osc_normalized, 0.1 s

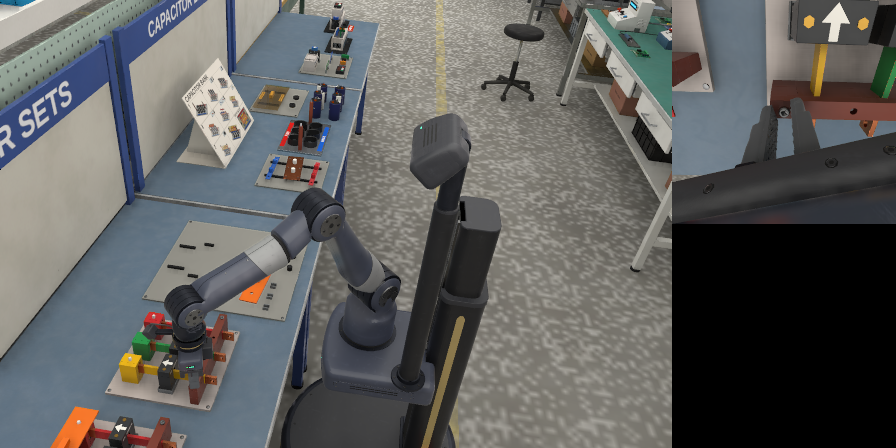R 432 369 882, -1 -1 -100, 32 -95 1, 17. Base. Camera 87 1188 1945, 6 -81 -58, -99 -13 8

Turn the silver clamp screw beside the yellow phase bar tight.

[-0.004, -0.003, 0.001, -0.010, 0.008, 0.311, 0.70, 0.000, 0.000, 0.000]
